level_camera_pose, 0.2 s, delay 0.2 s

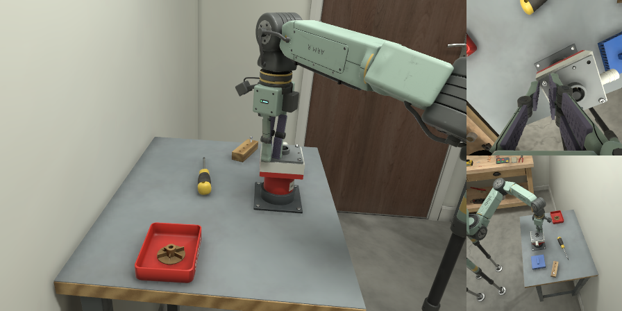R 90 334 732, 0 100 0, 52 0 85, 15. Base. Camera 473, 2 43 90, 100 -4 0
R523584433500600500552500585015 B500500500

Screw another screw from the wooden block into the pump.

R523584435500600500458500591015
